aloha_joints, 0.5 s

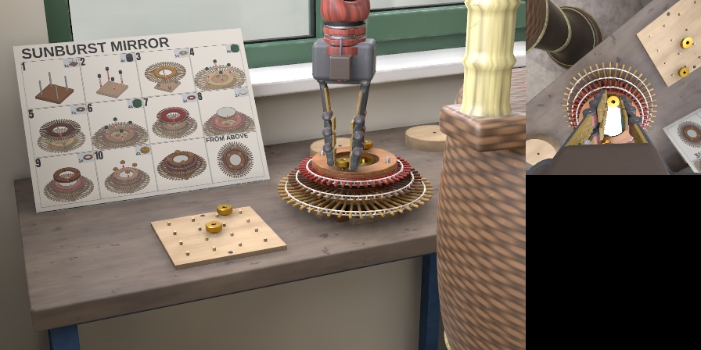R joints -25 11 47 106 1 16 -128, 409 176 110, 0 0 -100, 48 88 1, 23. Torso joints 320. Camera -647 569 474, 92 -23 -33, -25 -97 -3
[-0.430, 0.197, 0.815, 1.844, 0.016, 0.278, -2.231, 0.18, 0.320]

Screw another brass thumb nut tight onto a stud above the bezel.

[-0.430, 0.200, 0.811, 1.844, 0.008, 0.281, -1.114, 0.13, 0.320]
